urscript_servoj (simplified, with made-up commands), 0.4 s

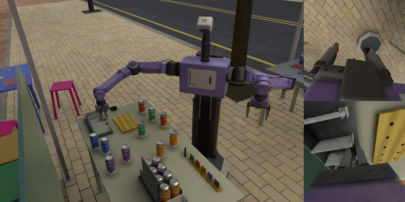R joints 108 76 48 59 95 81 81, 477 -633 64, 13 15 -98, -77 63 0, 21. L joints 123 98 75 129 -33 -134 82, 351 389 230, 0 0 -100, 0 -100 0, 94. Torso joints 741. Base. Camera 1693 349 1057, -78 -38 -49, -40 91 -6
right: servoj([1.8851, 1.3334, 0.8429, 1.0354, 1.6645, 1.4115, 1.4090])
right: rq_move(199)
left: servoj([2.1380, 1.7097, 1.3040, 2.2501, -0.5740, -2.3423, 1.4397])
left: rq_move(0)
set_torso([0.741])
set_base([0.000, 0.000, 0.0000])

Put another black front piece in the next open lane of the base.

right: servoj([2.1586, 1.3940, 0.8432, 1.1919, 1.3873, 1.6888, 1.3647])
right: rq_move(183)
left: servoj([2.1377, 1.7083, 1.3032, 2.2483, -0.5750, -2.3412, 1.4384])
set_base([0.000, 0.000, -0.0007])
